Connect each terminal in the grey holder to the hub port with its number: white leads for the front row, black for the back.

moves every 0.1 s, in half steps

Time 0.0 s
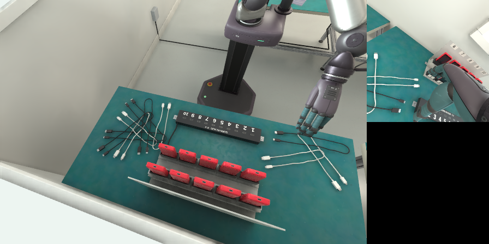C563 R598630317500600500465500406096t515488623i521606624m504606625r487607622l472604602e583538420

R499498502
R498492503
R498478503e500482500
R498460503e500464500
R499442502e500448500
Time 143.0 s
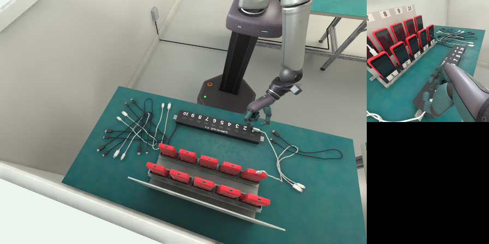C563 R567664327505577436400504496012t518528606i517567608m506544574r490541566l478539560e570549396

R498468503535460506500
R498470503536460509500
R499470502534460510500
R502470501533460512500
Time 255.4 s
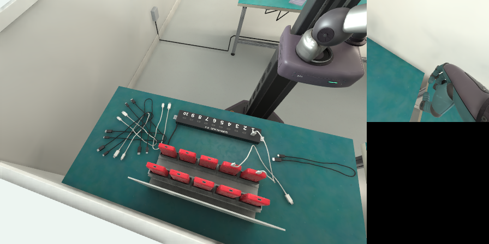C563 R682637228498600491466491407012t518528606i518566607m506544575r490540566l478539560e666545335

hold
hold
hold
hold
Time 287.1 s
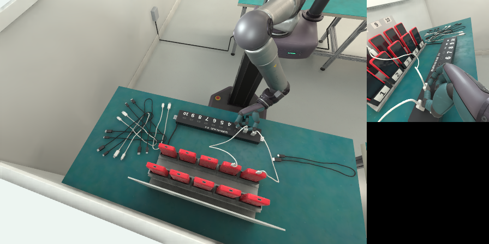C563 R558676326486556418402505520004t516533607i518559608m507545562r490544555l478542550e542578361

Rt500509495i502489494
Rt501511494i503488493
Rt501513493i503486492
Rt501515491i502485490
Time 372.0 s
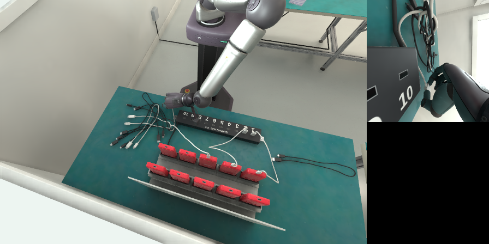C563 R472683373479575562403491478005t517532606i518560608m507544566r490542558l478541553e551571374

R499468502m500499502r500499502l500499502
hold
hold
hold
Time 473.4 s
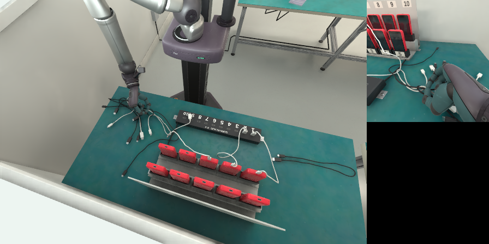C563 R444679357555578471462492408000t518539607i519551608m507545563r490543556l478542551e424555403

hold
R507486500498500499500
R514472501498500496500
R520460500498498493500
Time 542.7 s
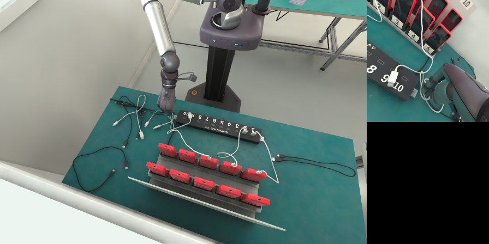C563 R475674352500600500475500403000t494544620i522540622m506542623r490543556l478541551e455585456

hold
hold
hold
hold
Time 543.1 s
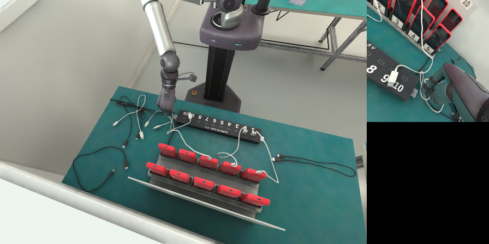C563 R475674352500600500475500403000t494544620i522540622m506542623r490543556l478541551e455585456

hold
hold
hold
hold
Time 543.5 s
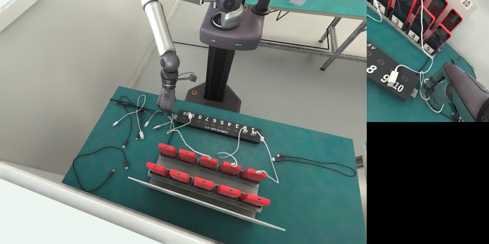C563 R475674352500600500475500403000t494544620i522540622m506542623r490543556l478541551e455585456

Rt521506501i501505502m500504501r500500501l500500501
Rt520486506i504522506m501523505r500498504
Rt518467506i503541505m502539505r500497508l501498504
Rt517462506i501538502m501541504r500498505l501498507
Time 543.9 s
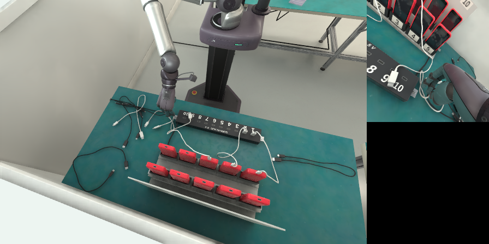C563 R475674352500600500475500403009t503536623i526562628m507558625r490541560l478541553e455585456

Rt515464501m499531500
Rt506484499i498513498m499515498r500500502
Rt502495499m500506499l500500502
Rr500500502
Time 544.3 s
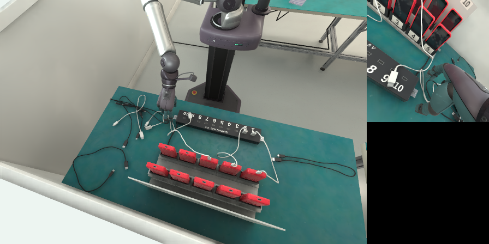C563 R475674352500600500475500403070t516503625i524588626m506589625r490540564l479539559e455585456

R503486502r500500502
R503468502t500499500i500502500m500502500
R502436501t500490500i500510500m500510500
R502408501e519424514
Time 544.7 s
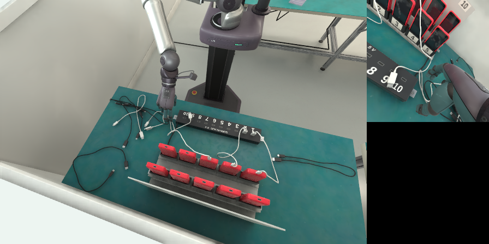C563 R475671352500600500475500403077t515501625i524593626m507593626r490540566l479539559e455582457

R502408501
R503436502
hold
R503488500
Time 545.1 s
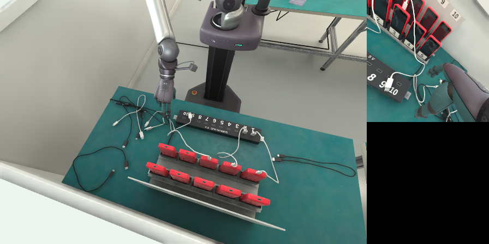C563 R475660352500600500475500403090t515494624i523599626m507599625r490540566l479539559e458573458

hold
hold
R502498501
Rm499499500
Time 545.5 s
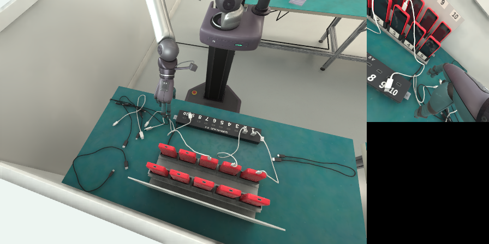C563 R475659352500600500475500403090t515494624i523599626m507599625r490540566l479539559e458572458

Rt500498500i497502500m498483497
Rt500496500i494504499m498456480
Rt500495499i493505498m500452462
Rt501496499m502466459
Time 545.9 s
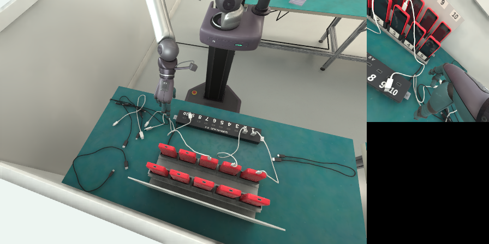C563 R475659352500600500475500403074t515491624i518603625m505556605r490540566l479539559e458572458

Ri497502499
Rt500499500
Rm500499494
Rt500501500i500499500m500500495
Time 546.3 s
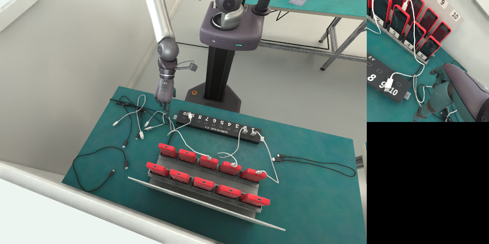C563 R475659352500600500475500403071t515488623i515605624m506543578r490540566l479539559e458572458

R475500504500500507500t500512501i500488501
R434506509501498516500t500514501i500488501
R395512515502498524500t500513499i500486495e503498517
R371518517501498528500t500511493i500487487
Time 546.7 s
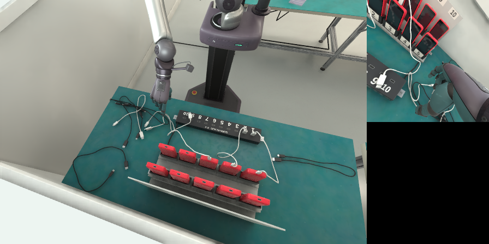C563 R468660353494600501476499403050t515502624i515590624m506543575r490540566l479539559e458572459

R361522517503498530500t501513484i501487483
R358526517501500528500t500510484i501490488
R357528519501500528500t501510489i502490495
R357530519501500528500t501511496i501490499e494524505
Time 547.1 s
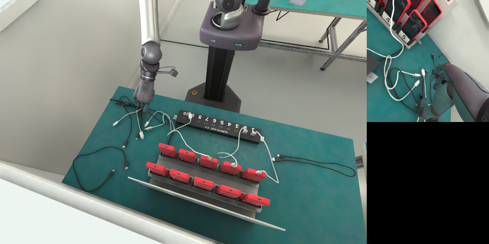C563 R446664355480598502477497403027t516516607i516574608m506543575r490540566l479539559e458573461

R359530520501498528500t501512499e492532504
R359530520501498528500t501509500i501495500
R360530518501498528500t499499500i500498500m500500499
R358532517501500528500t500501498i501493497m500500497r500500498l500500498
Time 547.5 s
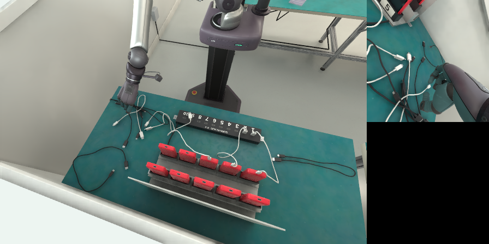C563 R424669358466594502478495403012t517527607i518566608m506543575r490540566l479539559e457577461

R358532517502500531500t500499500i500498500m500501500r500500501l501500500
R360532518502500531500t501503500m500500501r500500501l500500501
R385526517501500526500t500503499i500497500m500500501r500500501l500500501
R426516513t501510496i502491496m500500497r500500497l500500498
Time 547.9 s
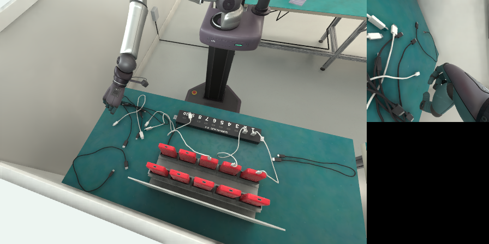C563 R402673361453588503479493402010t517529606i518563607m506543574r490540566l479539560e455584459

Rt500501500i500501500m499500500r499500500l501500500
R489500502i499505502m500500501r500500501
Rm500500502l500500501
Rt500498501
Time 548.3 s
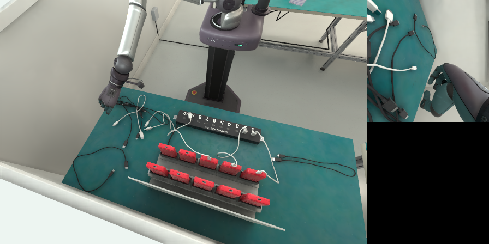C563 R397674361450586503479492402008t517530606i518564608m506543574r490540566l479539559e455586458

Rt500500501i500499500
R521482508498498496500t500501500i500498499
R551456518497494488500t501505498i501495498m500500498r500500498l500500498
R585440516495492479500t500502499i500498499m500500499r500500499l501500500
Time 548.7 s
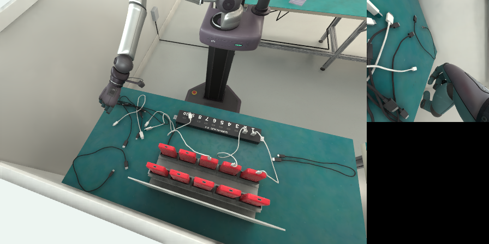C563 R399673362451587502480492402006t518531606i518562607m506543574r490540566l479539559e455584459

R614440504495490474500t501504499i501496499m500500498r500500498l500500498
R631458484495488469500t500498501i500501501m500500502r500500501l500500501e526408492
R640472469495488469500m500500502e520430483
R642486458497488470500e513450475
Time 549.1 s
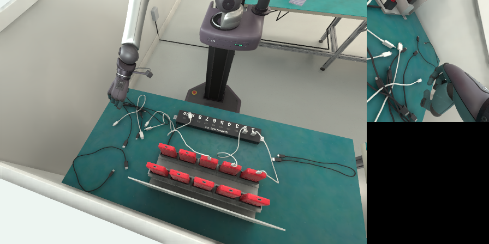C563 R417665361464593497485491402005t518532606i518562607m506543574r490540565l478539559e459570460

R643496454497488470500e507468470
R641504450497488470500e502484467
R641512447497488470500e496500465
R637520445497488470500e491514458
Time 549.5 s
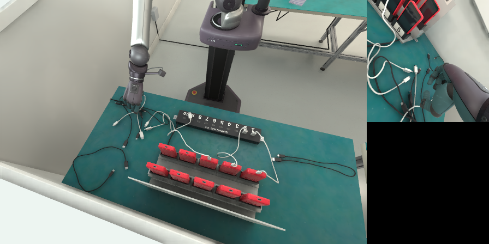C563 R439666353479598494489491401006t518531606i518562607m506543574r490540566l478539559e460566456

R636528444498488469500e487526453
R628546445498488469500e482544450
R614568450499488472500e478564446
R586566461499490477500e480564456
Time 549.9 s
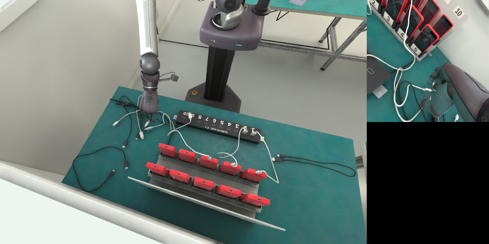C563 R458672344495600492494492401006t518531606i518562607m506543574r490540566l478539559e457572448

R554548478e487544471
hold
hold
hold
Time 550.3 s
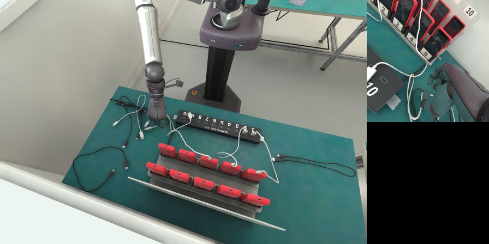C563 R465678341501600492496492400006t518531606i518562607m506543574r490540566l478539559e456577445

hold
R502504501498498499500t500499500i500501500
R504522498498488499500e493528502
R505542496498476499500e485574517
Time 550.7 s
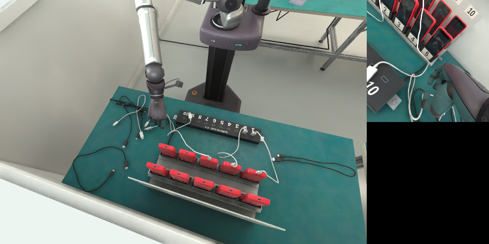C563 R465680341502600492499492400008t518530606i518563607m506543574r490540566l478539559e456578445

R507552498498476499500e484590518
R506550499e488576509
R504534501e494546501
Re498520496
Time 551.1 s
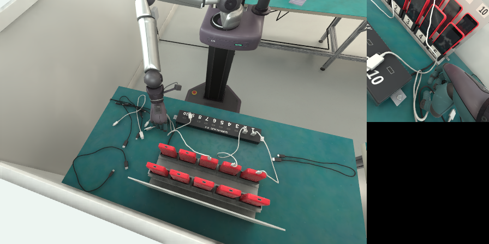C563 R466687341503600491508491401008t518530606i518563607m506543574r490540566l478539559e454589446

R502508501
Rt500504500i500496500
Rt500505500
Ri500495500
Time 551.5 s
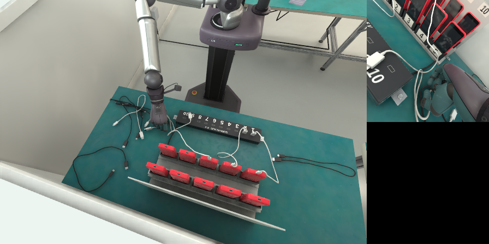C563 R466687341503600491508491401002t518534606i518560608m506543574r490540566l478539559e454590446

Ri501495500
Rt500501500i501495500
Rt500502500i501495500
Rt500497500i500495500
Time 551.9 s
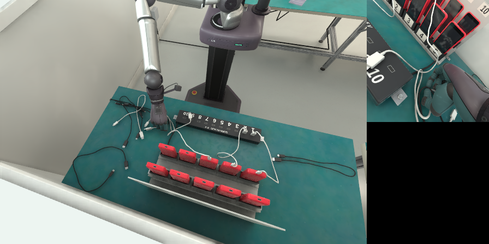C563 R466688341503600491508491401000t518536606i519554608m506543574r490540566l478539559e454590446

Ri500495500
Ri501495499
Ri501498499
Rt500504499i500497498m500500499
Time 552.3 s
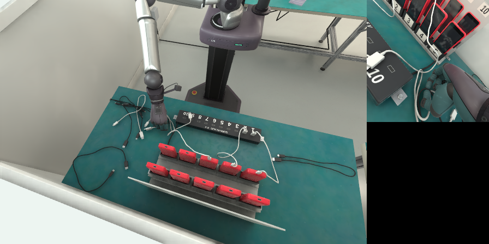C563 R466687341503600491508491401000t518533606i520550607m506543574r490540566l478539559e454590446

Rt501509497i501495496m500500497r500500497l501500497
Rt501511496i502492495
Ri501492495m500500497r500500497
Rt500509496m500500497r500500497l501500498
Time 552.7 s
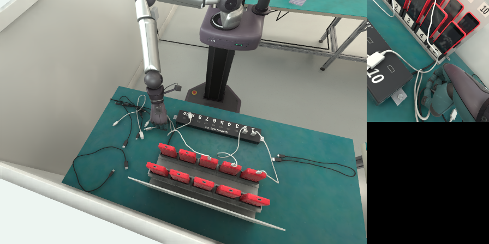C563 R466687341503600491508491401000t518537606i520549607m506543571r490540563l479539556e454590446

Ri502492495m500500497l501500498
Rt500509496i501492495m500500497r500500497l500500498
Rm500500497r500500497l500500498
Rm500500497l500500498
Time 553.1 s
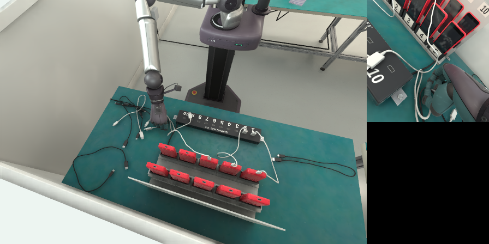C563 R466687341503600491508491401000t518538605i520548607m507543567r490540559l479539554e454590446

R502496501t501509496m500500497r500501498l500501498
R506478505i502491494m500500497
R513454509m500501498r500501498l500501499e505460514
R518430513r499501499l500501499e508444523
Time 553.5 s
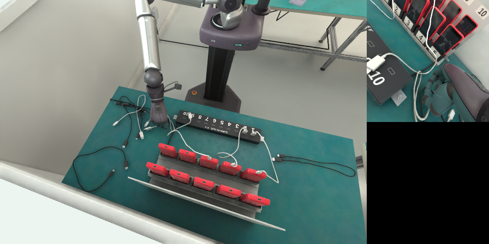C563 R467684341503600491508491401000t518538606i520548607m507544563r490541557l479541552e454588447

R520416517m500501499e510440530
R519414514r499501499l500501499e511444528
R516416512r500502499e512450531
R512420511e512456531
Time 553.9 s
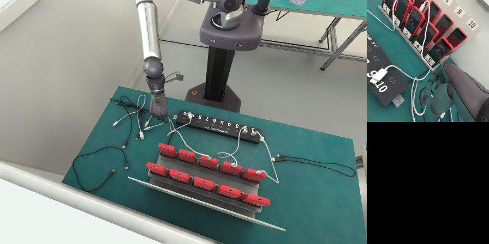C563 R469672343503600491508491401000t518538606i520548607m507545563r490542556l478542551e455579451

R510418510e512460531
R507416510e513462532
R508414509e513464532
R508414509e515466531
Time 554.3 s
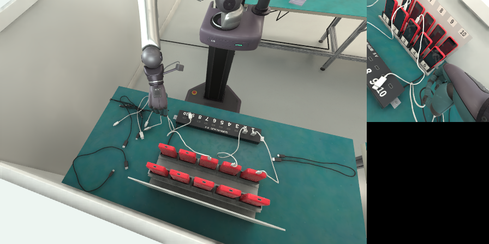C563 R470659344503600491508491401000t518538606i520548607m507545563r490543556l478542551e457573455

R508414509e515466531
R510414510e516468529
R510418510e516470529
R507438508
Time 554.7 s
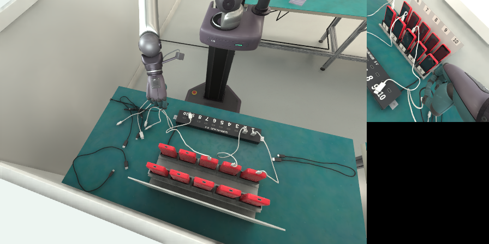C563 R471647346503600491508491401000t518538606i520548607m507545563r490543556l478542551e460568460

R505462506
hold
hold
R502496501
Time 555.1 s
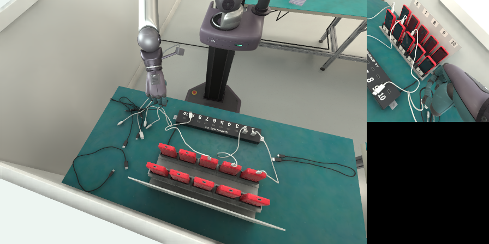C563 R471643346503600491508491401000t518538606i520548607m507545563r490543556l478542551e461566461

hold
hold
hold
hold
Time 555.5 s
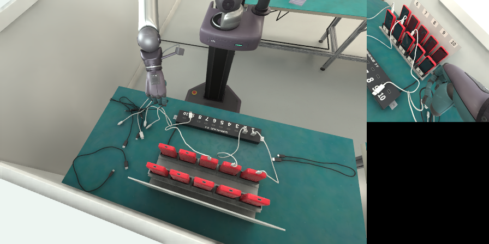C563 R471643346503600491508491401000t518538606i520548607m507545563r490543556l478542551e461566462

hold
hold
hold
hold
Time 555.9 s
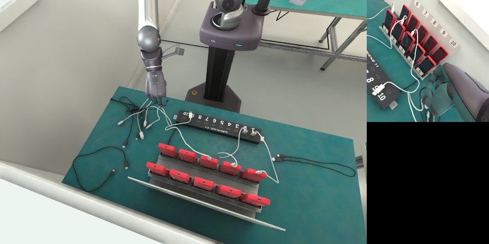C563 R471643346503600491508491401000t518538606i520548607m507545563r490543556l478542551e461567462

hold
hold
hold
hold
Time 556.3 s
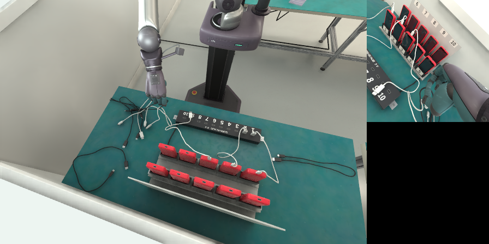C563 R471643346503600491508491401000t518538606i520548607m507545563r490543556l478542551e461567462

hold
hold
hold
R499476502
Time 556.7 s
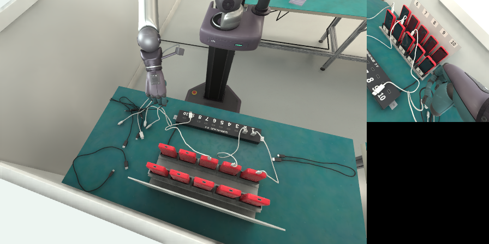C563 R471643346503600491508491401000t518538606i520548607m507545563r490543556l478542551e461567462

R495456504
R492436504
R491428506
R491426506
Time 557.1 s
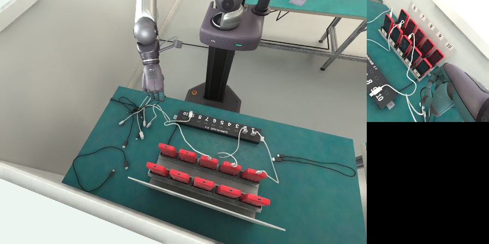C563 R470635346503600491508491401000t518538606i520548607m507545563r490543556l478542551e462564464

R489426504e507490518
R489426504
R489426504
R489424504
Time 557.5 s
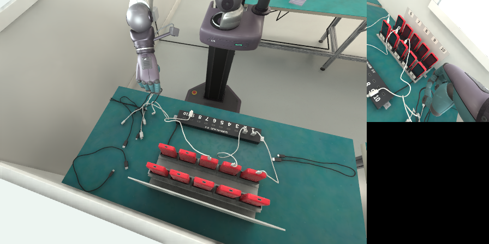C563 R468624347503600491508491401000t518538606i520548607m507545563r490543556l478542551e463563466

R491428506
R494446505
hold
hold
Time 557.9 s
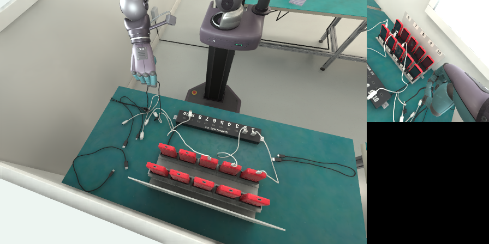C563 R467616348503600491508491401000t518538606i520548607m507545563r490543556l478542551e465560467

hold
hold
hold
hold
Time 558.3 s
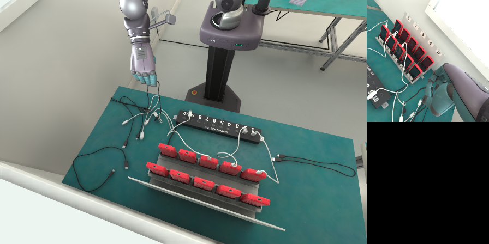C563 R466616347503600491508491401000t518538606i520548607m507545563r490543556l478542551e465560467

hold
hold
hold
hold
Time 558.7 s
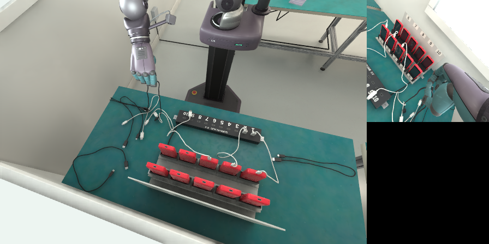C563 R466616347503600491508491401000t518538606i520548607m507545563r490543556l478542551e465560467

hold
hold
hold
hold
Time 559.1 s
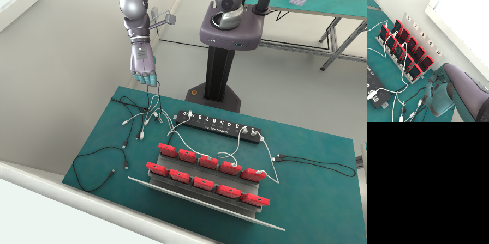C563 R466616347503600491508491401000t518538606i520548607m507545563r490543556l478542551e465560467

R499478502
R494460501
R492442501e504492501
R489436502e504492501
